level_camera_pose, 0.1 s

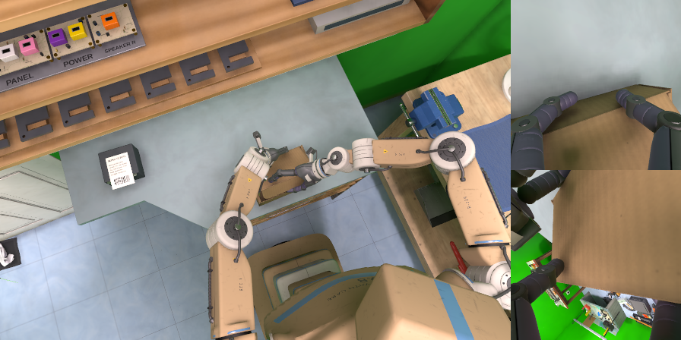R 96 1094 228, -67 72 -15, 74 63 -25, 68, tips 0 -44 147, 0 41 148. L 76 1156 351, 31 88 36, 88 -41 24, 43, tips 0 31 146, 0 -29 147. Base. Camera 2087, 1 97 25, 100 -1 0
R524774307433572485574563475068t500500500i500500500 L519789338531588536588459524043t500500500i500500500 B500500500

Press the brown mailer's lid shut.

R523774308439578491579560486052t500514498i500487498 L519790337531588536589460523041t500499500
